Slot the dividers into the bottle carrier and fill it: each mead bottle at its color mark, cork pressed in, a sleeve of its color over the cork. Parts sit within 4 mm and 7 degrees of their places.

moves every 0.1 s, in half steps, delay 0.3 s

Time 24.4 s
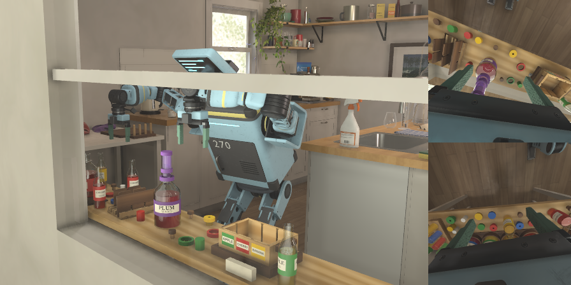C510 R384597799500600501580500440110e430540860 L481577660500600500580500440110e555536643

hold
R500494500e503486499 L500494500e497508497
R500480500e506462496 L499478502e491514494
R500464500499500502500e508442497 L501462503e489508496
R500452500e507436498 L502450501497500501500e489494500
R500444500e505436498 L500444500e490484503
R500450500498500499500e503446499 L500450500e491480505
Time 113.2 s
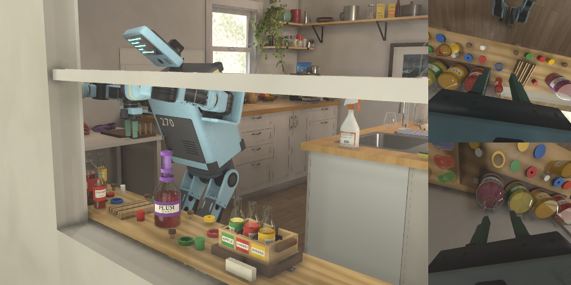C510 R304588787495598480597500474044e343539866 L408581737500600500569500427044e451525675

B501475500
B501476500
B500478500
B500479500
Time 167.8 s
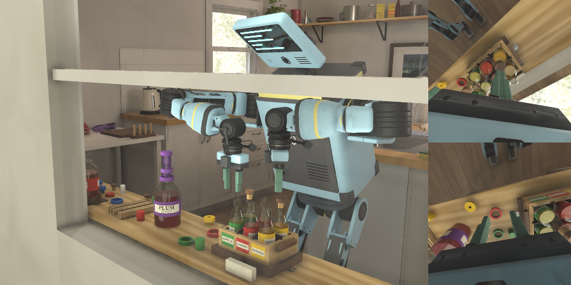C510 R517611629500600500571500429044e461538679 L549596573500600500490500401000e613535531

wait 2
L508516501
L515530500
L513532501
L504524500
L500520500
L500524500
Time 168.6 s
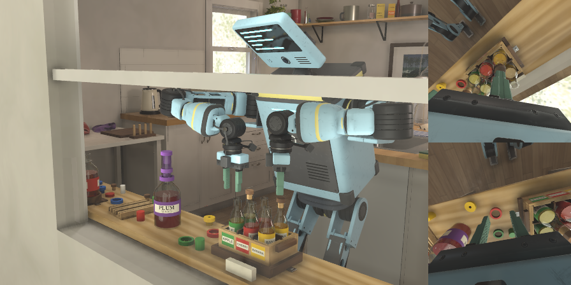C510 R516611629500600500571500429044e461538679 L551599574500600500489500401000e614537530

L500532500
L503540499
L503542499
hold
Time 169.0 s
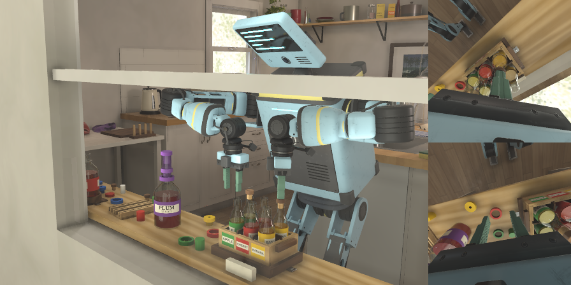C510 R517611629500600500571500429044e461538679 L551601574500600499490499401000e614538530

hold
hold
hold
R476506517 L501514503
R453512537 L500486511
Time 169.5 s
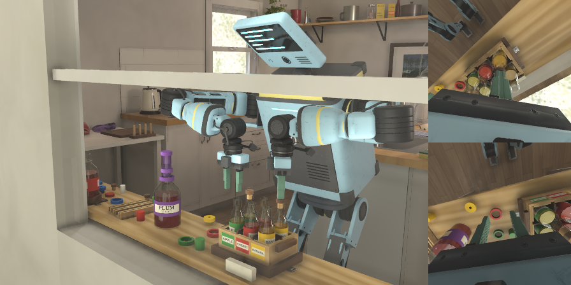C510 R517611629500600500571500429044e461538679 L551601574499600499489499401000e614539530

R435516556e484500595 L496464537
R430516569 L497450563e463466511
R428518575 L497472578e449476514
R427520572501500503500 L495498578e441490518
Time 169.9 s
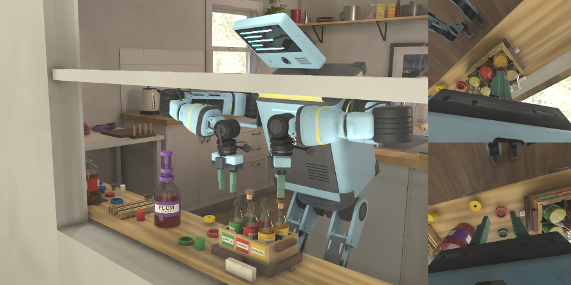C510 R509613636500600500570500429044e458539691 L551598577500600500490500401000e612537531

R425522570 L494512564e446504517
R427520570 L495510545502500501500e465502512
R427522572 L499506525
R428522573
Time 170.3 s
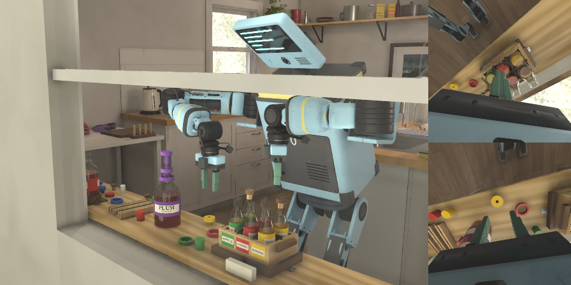C510 R495617650500600500571500429044e458540711 L550595591500600499490499401000e603534534

R427520572
R427520570
R433518566
R440516560502500501500
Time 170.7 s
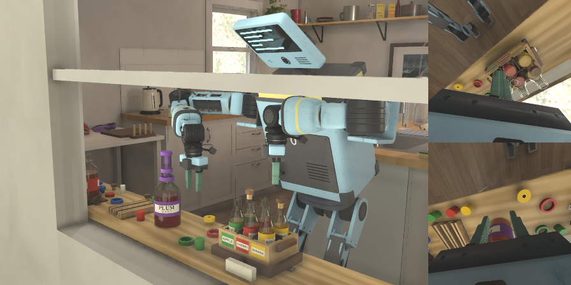C510 R480621665500600500571500429044e465543735 L550596596500600500490500401000e598534536

R451514548
R465510534
R483506517
hold
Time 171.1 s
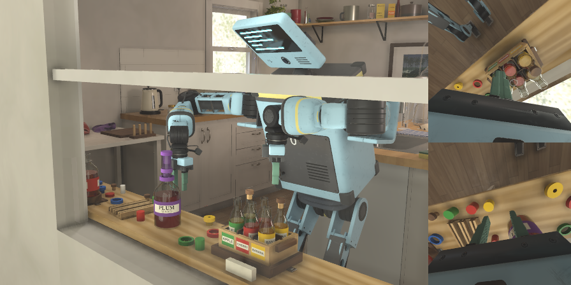C510 R466625679500600500571500429044e474545750 L550596595500600500490500401000e598534535

R500500500
hold
hold
hold
B500498500
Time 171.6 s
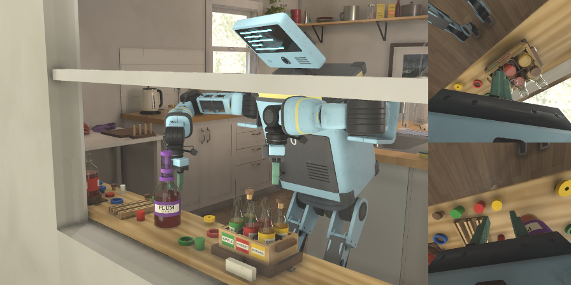C510 R463626682500600500571500429044e476545753 L550596595500600500490500401000e598534535

B500496500
B500494500
B500492500
B500490500
B500488500
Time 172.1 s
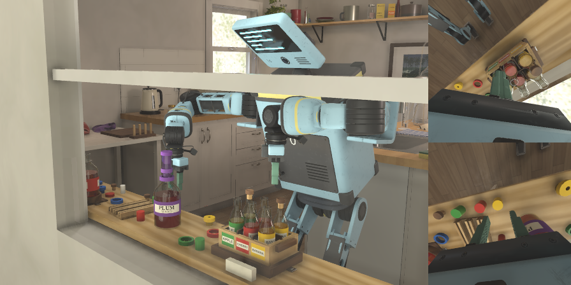C510 R462626682500600500571500429044e475545754 L549596596500600500490500401000e597534536

B500486500
B500484500
B500483500
B500481500
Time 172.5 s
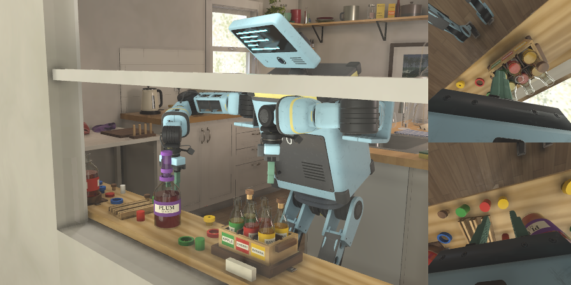C510 R459626686500600500571500429044e473545756 L546596599500600500490500401000e594534539

B500479500
B500477500
B500475500
B501474500
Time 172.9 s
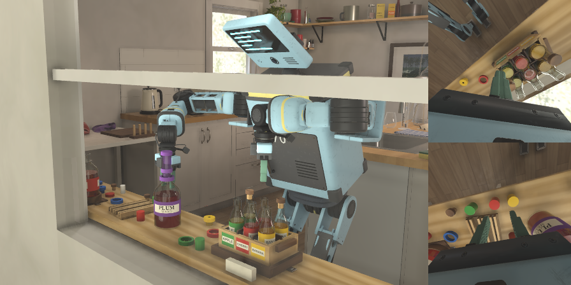C510 R454626691500600500571500429044e467545762 L541596605500600500490500401000e589534544

B501472500
B500471500
B500470500
B500468500
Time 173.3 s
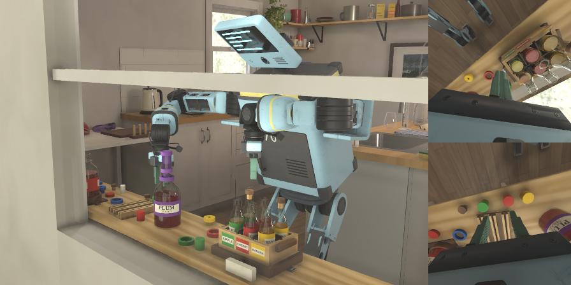C510 R446626699500600500571500429044e460545769 L533596612500600500490500401000e582534551

B500467500
B500466500
B500465500
B500463500
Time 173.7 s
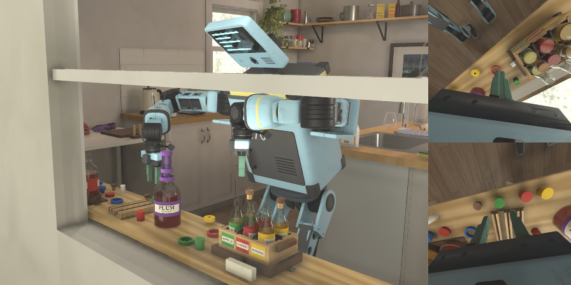C510 R437626708500600500571500429044e451545778 L523596622500600500490500401000e572534561

B500462500
B501462500
L500500500 B501462500
B500461500
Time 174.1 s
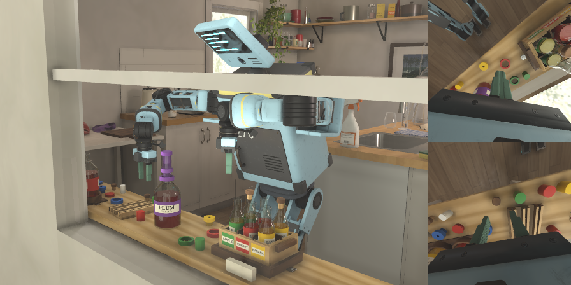C510 R426626719500600500571500429044e440545789 L513596633500600500490500401000e562534571

B500460500
B500459500
B500459500
B500459500
